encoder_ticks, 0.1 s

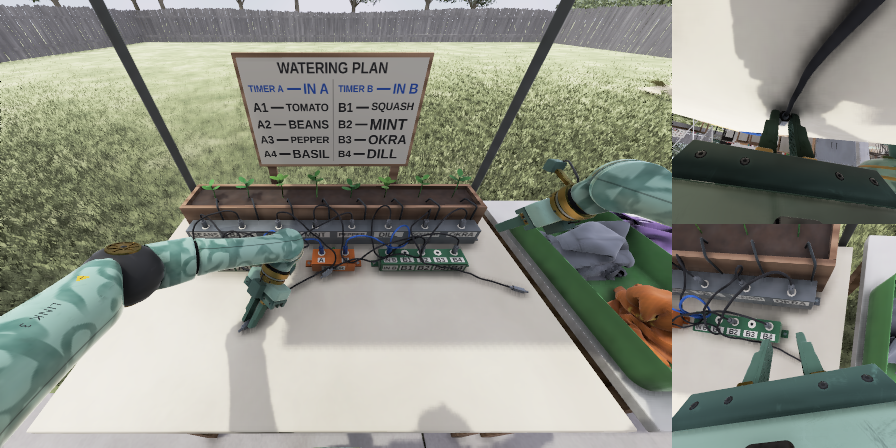R joints 95 75 -93 95 104 -63 19, 560 -426 197, 48 16 -86, 34 -94 1, 34. L joints 76 18 -103 68 141 -139 68, 407 214 16, -54 47 -70, -65 -76 0, 14. Torso joints 313. Base. Head 0 43. Camera 159 0 574, 73 0 -68, 0 -100 0
3129,2896,993,3133,3233,1329,2262,34,2916,2257,872,2827,3654,465,2817,14,313,0,0,2048,2047,2537

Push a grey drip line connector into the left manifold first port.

3130,2897,994,3135,3232,1329,2264,34,2940,2300,886,2909,3642,489,2835,0,313,0,0,2048,2047,2537
